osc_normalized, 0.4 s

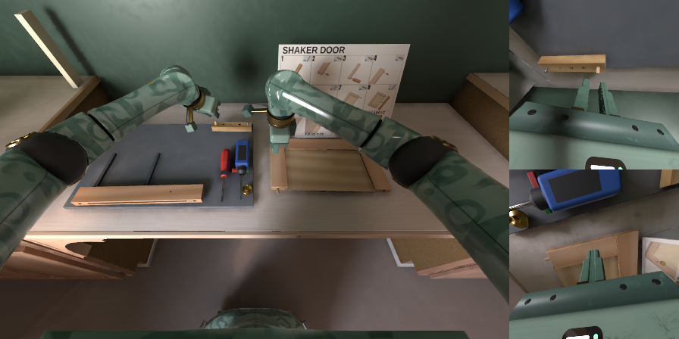R 590 -63 836, 9 1 -100, 100 -1 9, 0. L 742 147 851, 54 -20 -82, 36 93 1, 18. Base. Head 0 53. Camera 182 0 1270, 60 0 -80, 0 -100 0

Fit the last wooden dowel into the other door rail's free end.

[0.000, 0.000, 0.000, 0.000, 0.000, 0.000, 1.00, 0.032, 0.007, -0.234, 0.000, 0.002, -0.014, 0.67, 0.000, 0.000, 0.000, 0.000, 0.000]
